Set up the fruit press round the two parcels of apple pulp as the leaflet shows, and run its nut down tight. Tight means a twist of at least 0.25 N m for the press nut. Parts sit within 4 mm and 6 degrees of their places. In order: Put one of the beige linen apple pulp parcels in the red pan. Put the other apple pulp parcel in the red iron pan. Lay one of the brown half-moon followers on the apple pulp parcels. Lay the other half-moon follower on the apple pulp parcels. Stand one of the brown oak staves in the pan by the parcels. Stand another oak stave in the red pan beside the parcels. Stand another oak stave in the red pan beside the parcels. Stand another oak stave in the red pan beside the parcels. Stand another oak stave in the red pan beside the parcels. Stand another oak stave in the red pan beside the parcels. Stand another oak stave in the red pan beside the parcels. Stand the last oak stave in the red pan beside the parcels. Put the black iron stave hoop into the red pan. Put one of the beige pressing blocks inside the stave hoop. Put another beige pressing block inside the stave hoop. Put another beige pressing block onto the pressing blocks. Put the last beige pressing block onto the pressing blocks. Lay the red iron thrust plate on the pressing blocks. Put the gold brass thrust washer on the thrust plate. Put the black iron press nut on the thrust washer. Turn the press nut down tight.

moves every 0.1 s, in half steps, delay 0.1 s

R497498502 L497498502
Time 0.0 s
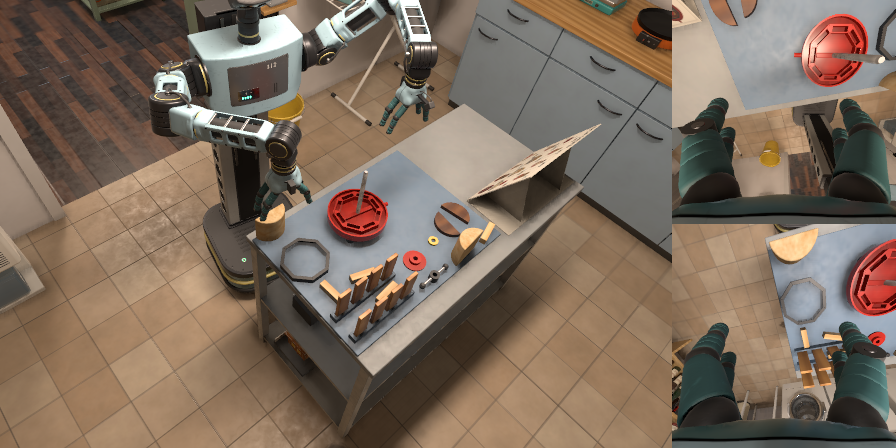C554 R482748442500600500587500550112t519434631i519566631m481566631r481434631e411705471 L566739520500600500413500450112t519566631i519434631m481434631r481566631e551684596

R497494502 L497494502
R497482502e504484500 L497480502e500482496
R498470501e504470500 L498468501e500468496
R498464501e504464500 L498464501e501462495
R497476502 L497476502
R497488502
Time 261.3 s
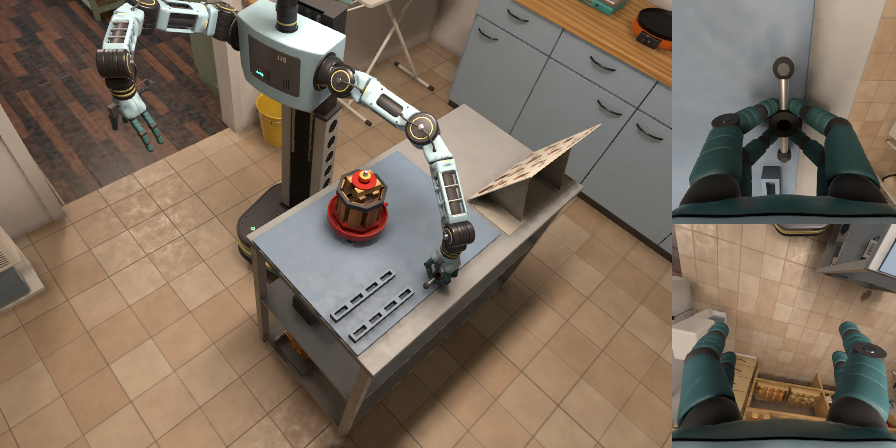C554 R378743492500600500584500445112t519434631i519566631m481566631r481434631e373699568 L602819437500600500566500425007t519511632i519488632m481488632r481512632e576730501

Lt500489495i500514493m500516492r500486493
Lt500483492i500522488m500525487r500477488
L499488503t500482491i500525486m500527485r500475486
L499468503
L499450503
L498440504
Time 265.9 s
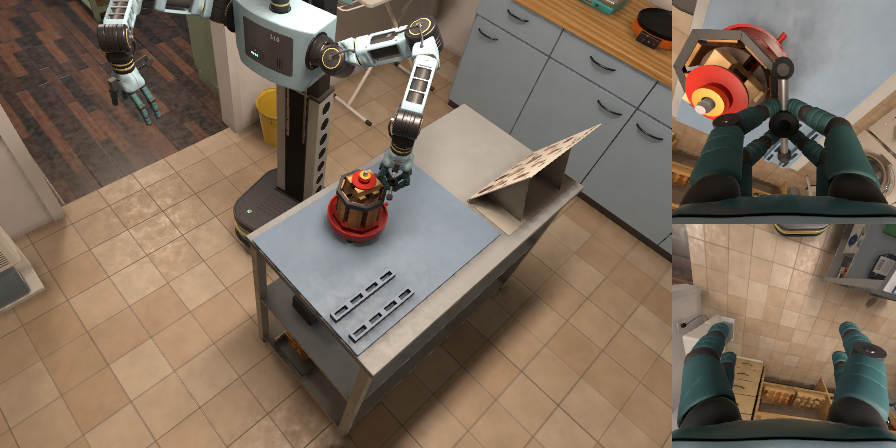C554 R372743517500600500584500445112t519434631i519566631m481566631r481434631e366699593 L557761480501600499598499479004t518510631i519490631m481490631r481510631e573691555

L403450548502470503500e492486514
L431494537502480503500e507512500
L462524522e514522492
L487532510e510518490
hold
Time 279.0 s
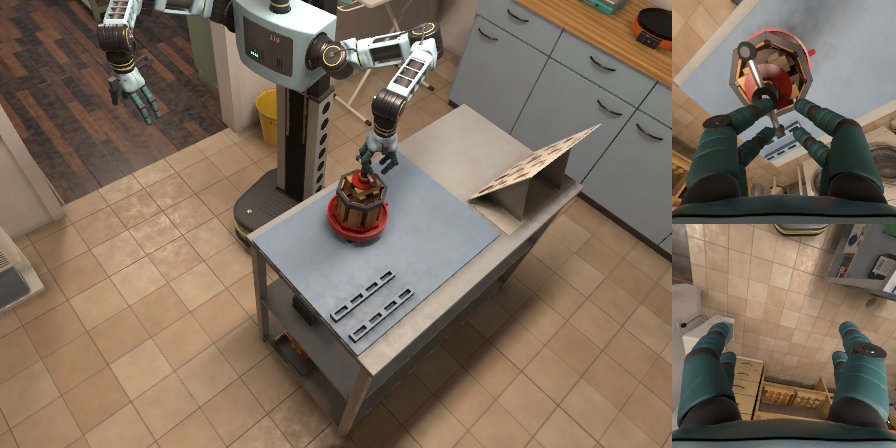C554 R372743517500600500584500445112t519434631i519566631m481566631r481434631e366699593 L544753486501600499599499513021t519518631i519481631m481481631r481519631e576697556

L480502514499460503500
hold
hold
hold
hold
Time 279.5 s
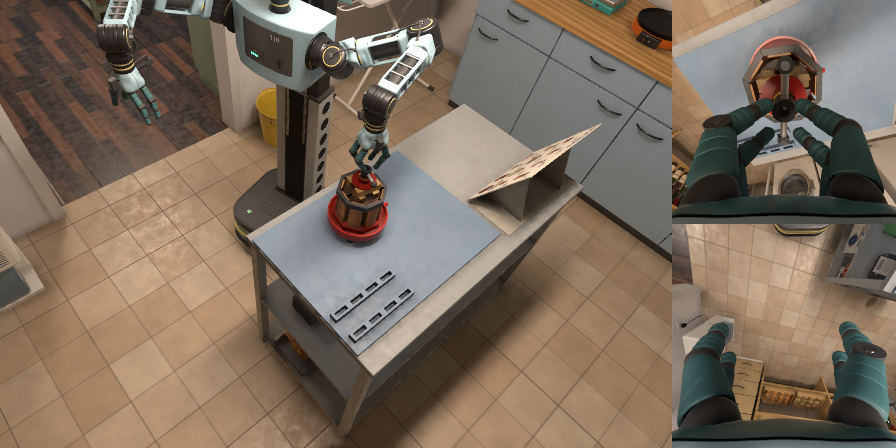C554 R372743517500600500584500445112t519434631i519566631m481566631r481434631e366699593 L539754489500600499592500538021t519518631i519481631m481481631r481519631e575694557

L499516503500502500500
L499534503
L499542503
L499538503500502500500
hold
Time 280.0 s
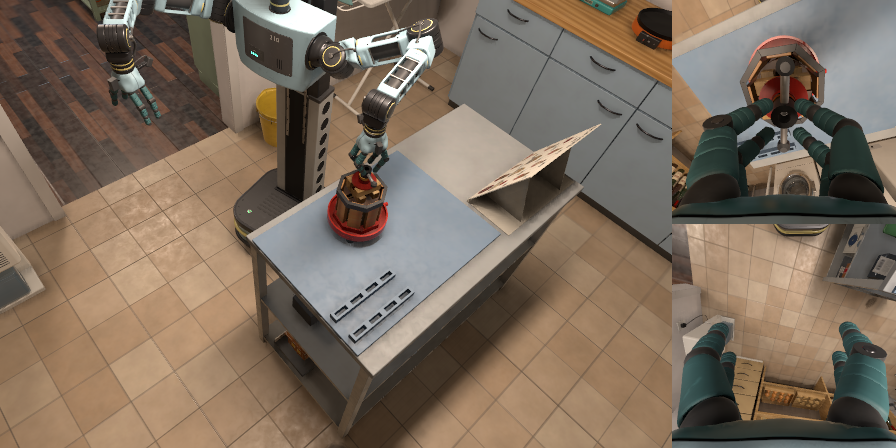C554 R371743517500600500584500445112t519434631i519566631m481566631r481434631e366699593 L540758488500600500593500538021t519518631i519481631m481481631r481519631e575695556

hold
L499502503
hold
hold
hold
L500498504
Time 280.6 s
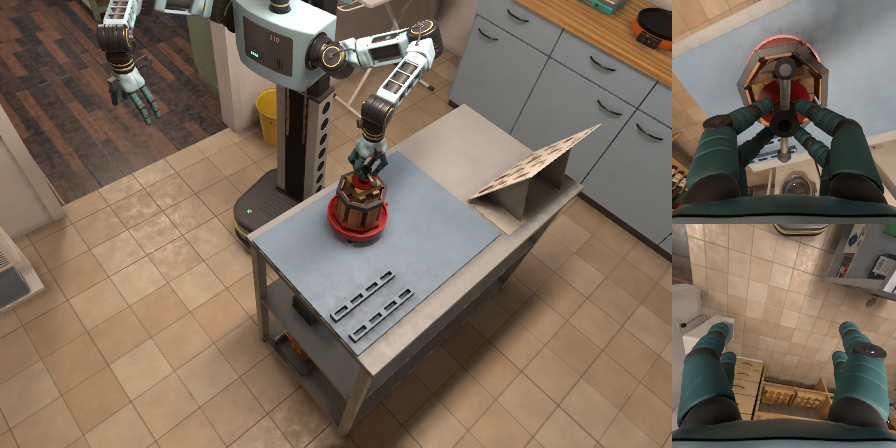C554 R372743517500600500584500445112t519434631i519566631m481566631r481434631e366699593 L539761488500600500593500537021t519518631i519481631m481481631r481519631e575695556

L500498504
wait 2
Lt500495500i500505500m500505500r500495500
hold
Li500505500m500505500r500495500
Lt500495500i500505500m500505500r500495500
Lt500495500i500505500m500505500r500495500
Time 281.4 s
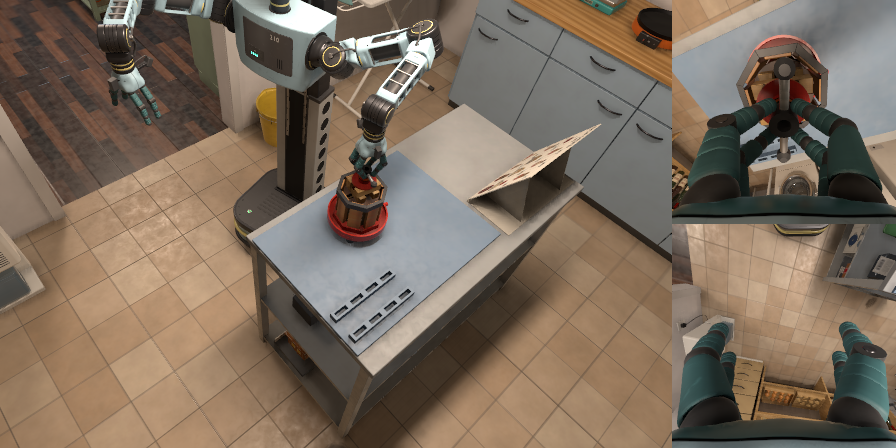C554 R372743517500600500584500445112t519434631i519566631m481566631r481434631e366699593 L540761488500600500593500537012t519514631i519485631m481485631r481515631e575695556

Lt500495500i500505500m500506500r500494500
Lt500501500i500505500m500506500r500494500
L499500503t500498499i500502499m500503499r500497499
Lt500492496i500511495m500512494r500488494
Lt500485493i500520490m500520489r500479489
L499500503500504500500t500482491i500526486m500526485r500473485
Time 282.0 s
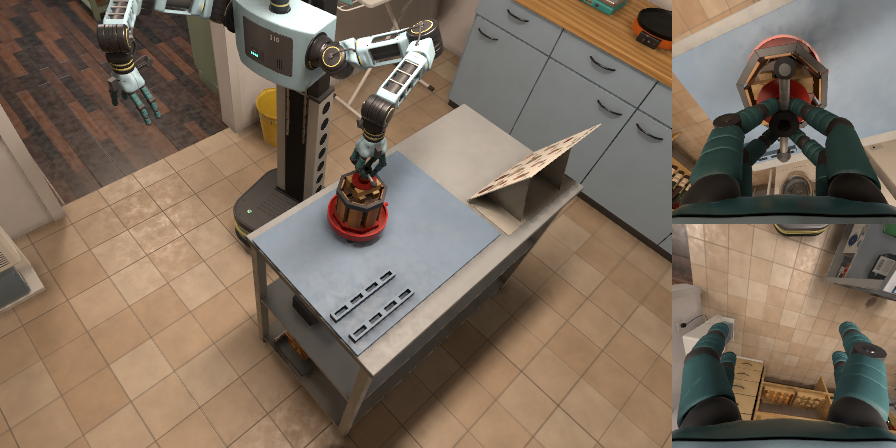C554 R371743517500600500584500445112t519434631i519566631m481566631r481434631e366699593 L540761488500600500593500537006t519511631i519489631m481489632r481511632e575695556

L499498503500522500500i500525486e506512494
L499498503500546500500t500488495i500518491m500518491r500482491
L499498503500582500500
L499498503500612500500
L499498503500632500500t500487494i500521489m500520489r500479489
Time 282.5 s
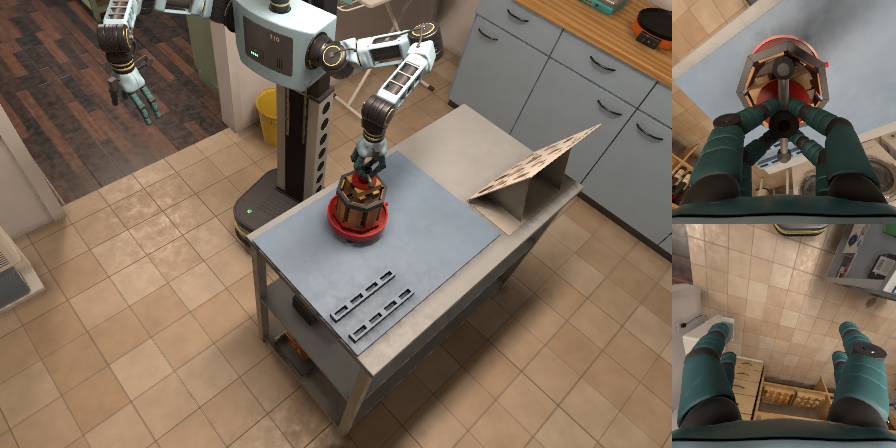C554 R372743517500600500584500445112t519434631i519566631m481566631r481434631e366699593 L540761488500600500599500515004t519510630i519489631m481490631r481510631e576697556

L499498503500638500500t500485493i500523488m500523488r500477487
L499498503500640500500t500484492i500525486m500525486r500475485e510528494
L499498503499640498500
L499498503499640498500
L500498504500640500500r500475486
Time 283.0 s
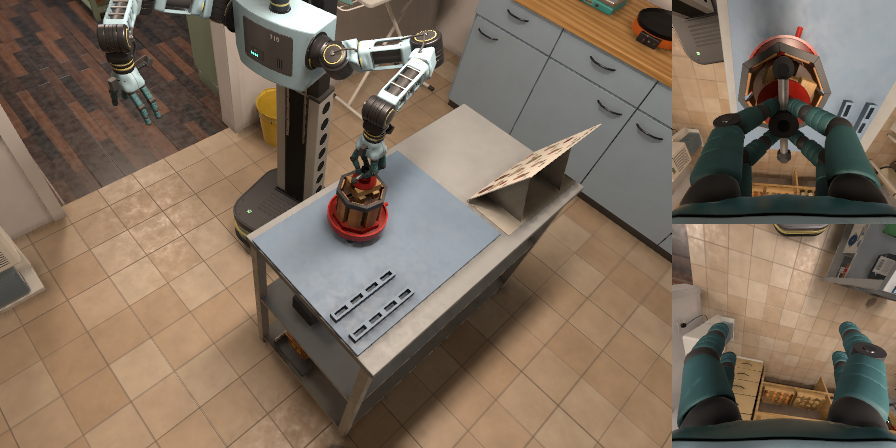C554 R371743517500600500584500445112t519434631i519566631m481566631r481434631e366699593 L540761488500600500567500426004t519510630i519489631m481490631r481510631e578702555

L500498504500640500500
L500498504500640500500e506524494
L500498504500640500500
L500498504500640500500
L500498504500640500500
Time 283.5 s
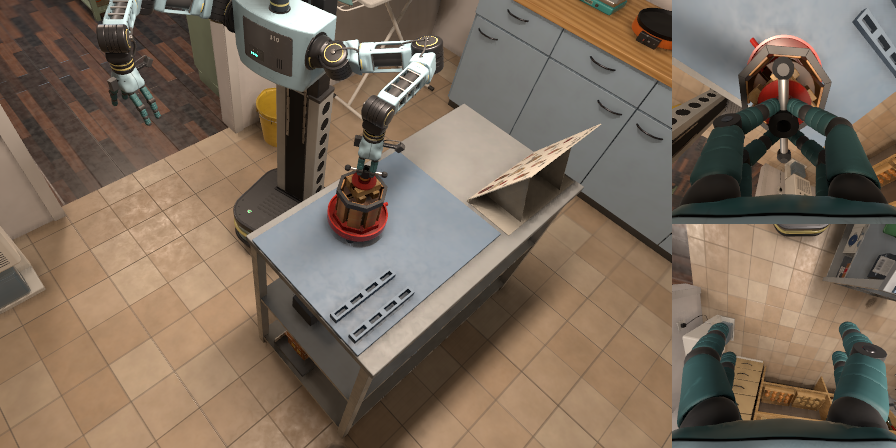C554 R371743517500600500584500445112t519434631i519566631m481566631r481434631e366699593 L540762488500600500471500404004t519510630i519489631m481490631r481510631e579706554

L500498504500640500500
L500498504500640500500
L500498504500640500500e504518495
L500498504500640500500
L499498503500638500500
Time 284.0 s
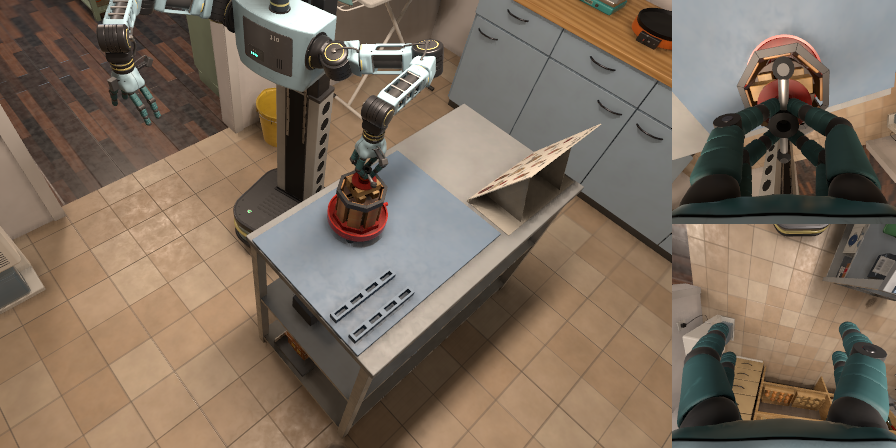C554 R371743517500600500584500445112t519434631i519566631m481566631r481434631e366699593 L540762488501600500403501475004t519510630i519489631m481490631r481510631e580709554

L499498503501630502500
L499498503501620502500
L499498503500606500500
L499498503500592500500t499490496i500519490m500517491r500481490e501512495
L499498503500578500500t499489496i500520490m500518491r500480490
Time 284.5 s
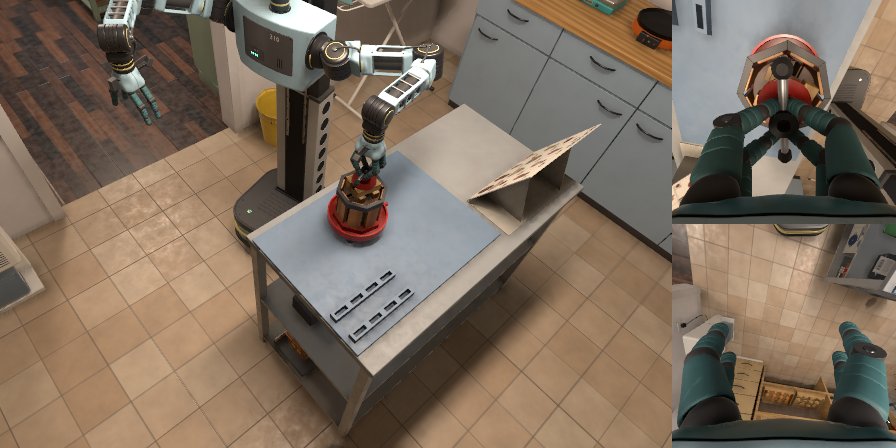C554 R372743517500600500584500445112t519434631i519566631m481566631r481434631e366699593 L540762488500600500422500562004t519509630i519489631m481490631r481511631e580711553

L499498503500566500500t499488495i500523487m500520489r500477487
L499498503500556500500t499487494i500527485m500522488r500473485
L499498503500546500500t499486493i500528484m500522487r500472484
L499498503500536500500t499487494i500527485
L499498503500526500500m500522488
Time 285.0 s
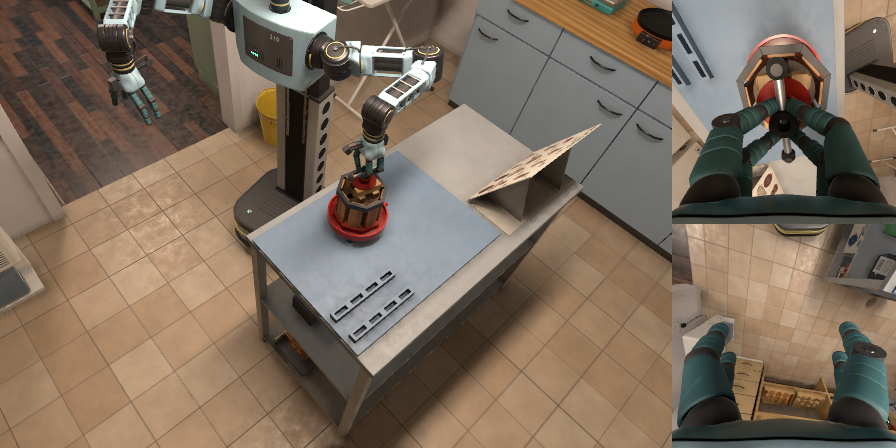C554 R372743517500600500584500445112t519434631i519566631m481566631r481434631e366699593 L540762488500600500458500591004t519508630i519488631m481492630r481512632e581712553

L499498503500498500500
hold
hold
Li500528484
hold
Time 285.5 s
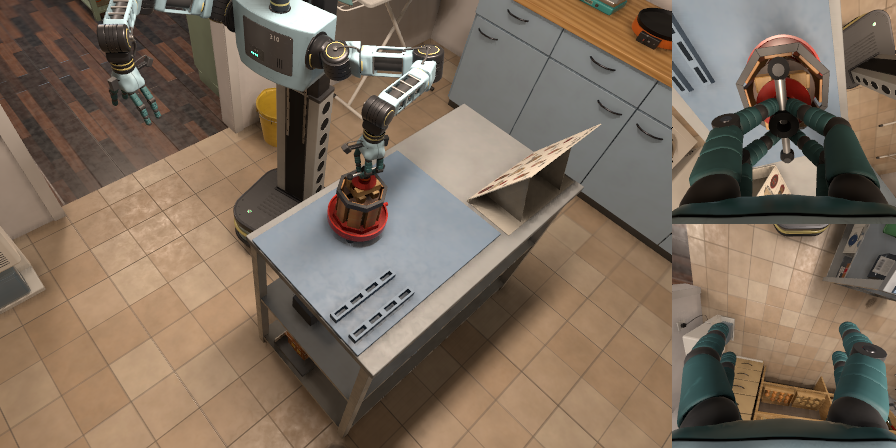C554 R372743517500600500584500445112t519434631i519566631m481566631r481434631e366699593 L540762488500600500461500592004t519508630i519488631m481491631r481512631e581712553

Lt500489495i500524488m500519490r500476488
Lt500495498i500510496m500508496r500490496
Lt500501500i500499500m500499500r500501500
Lt500503500i500497500m500497500r500503500
Lt500505500i500496500m500495500r500504500
Lt499515500i500486499m500484500r500513499
Lt499526499i500480499m500473499r500521499
Lt499522500i500484500m500475499r500516500
Lt500510500m500488500
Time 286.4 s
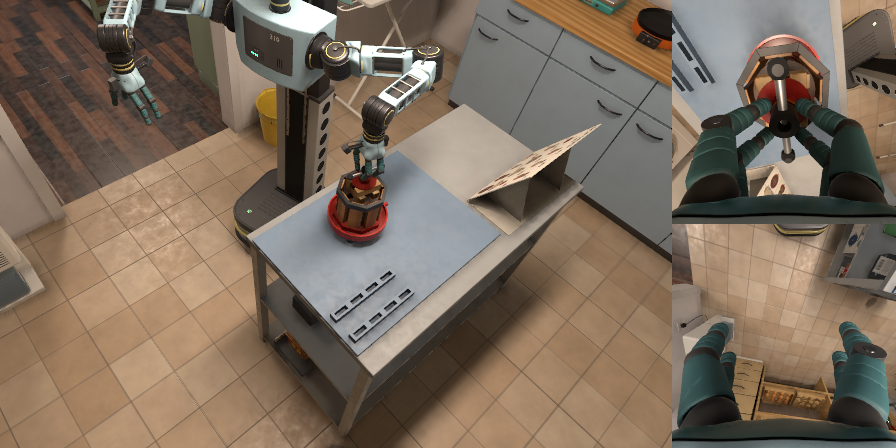C554 R372743517500600500584500445112t519434631i519566631m481566631r481434631e366699593 L540762488500600500462500592032t519524631i519476631m481477631r481524631e581712553

Li500497500m500498500r500503500
Lt500498501
Lm500502500
Lt500499500
L499482503500498500500
L499462505500496500500m500501500
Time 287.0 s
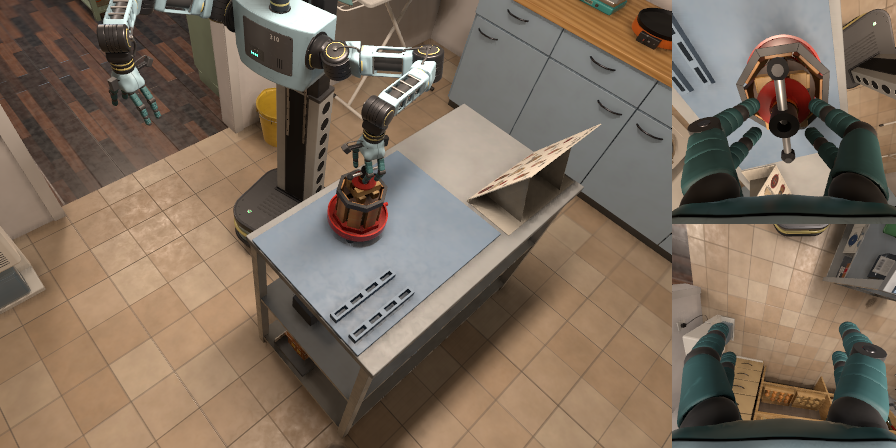C554 R371743517500600500584500445112t519434631i519566631m481566631r481434631e366699593 L540762488500600500462500592050t518533631i519467631m481466631r481533631e581712553

L493432516500494500500
L485412530500492500500
L471414558500492500500e498478517
L458432584500494500500e498462540
L448452603e498460554
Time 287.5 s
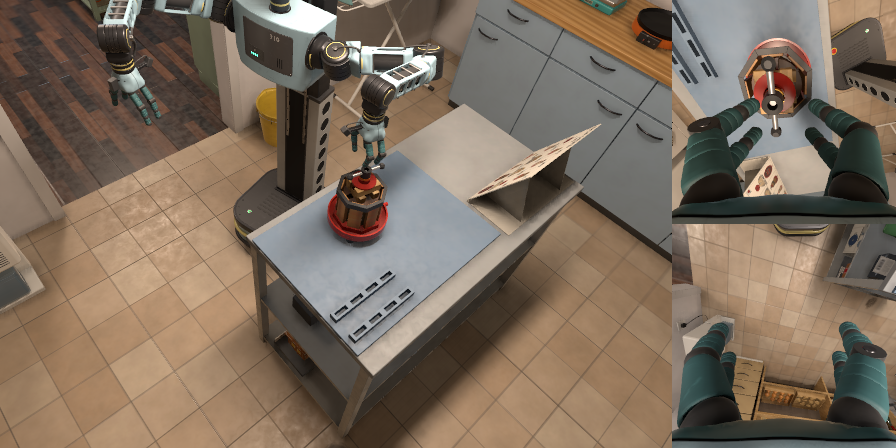C554 R372743517500600500584500445112t519434631i519566631m481566631r481434631e366699593 L537747494500600499457501590050t518533631i519467631m481467631r481533631e581711554

L443466611
L451476599
L461482580
L476490551
hold
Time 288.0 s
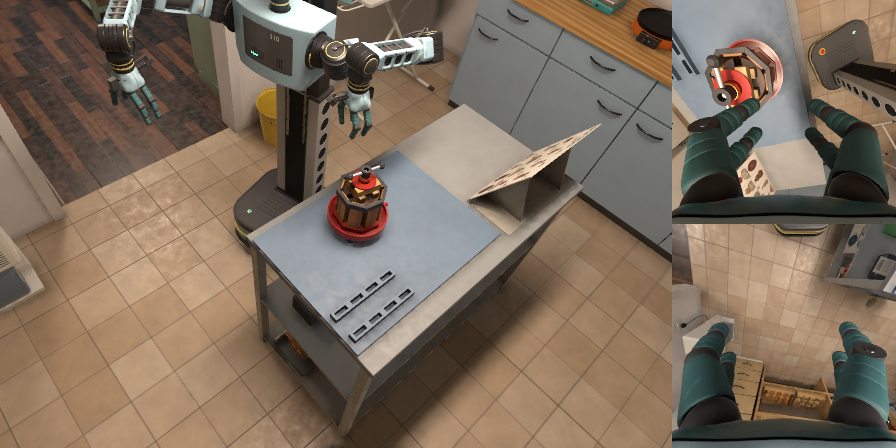C554 R371743517500600500584500445112t519434631i519566631m481566631r481434631e366699593 L527741513501600499457502590050t518533631i519467631m481467631r481533631e581706564

hold
hold
hold
hold
hold
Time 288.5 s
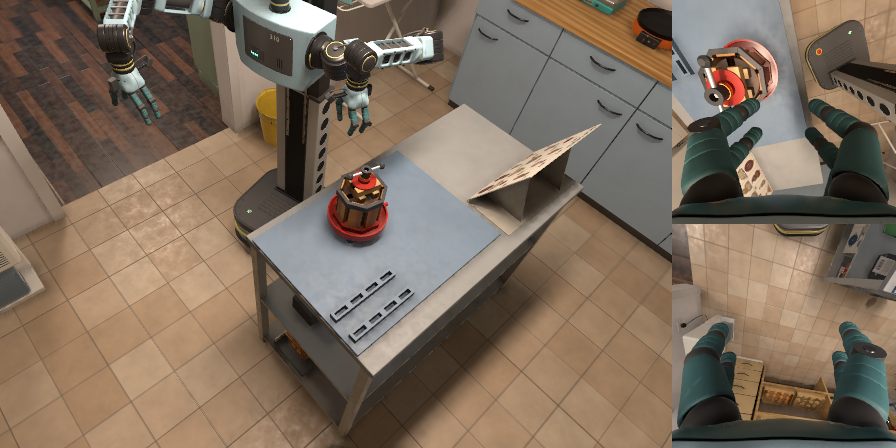C554 R372743517500600500584500445112t519434631i519566631m481566631r481434631e366699593 L526741515500600500457500590050t518533631i519467631m481467631r481533631e581706565

hold
hold
hold
hold
hold
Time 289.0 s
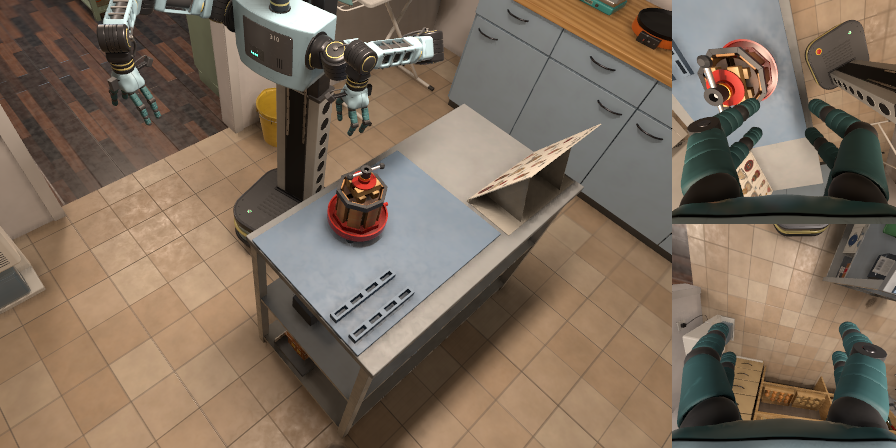C554 R371743517500600500584500445112t519434631i519566631m481566631r481434631e366699593 L526741515500600500457500590050t518533631i519467631m481467631r481533631e581706565

done
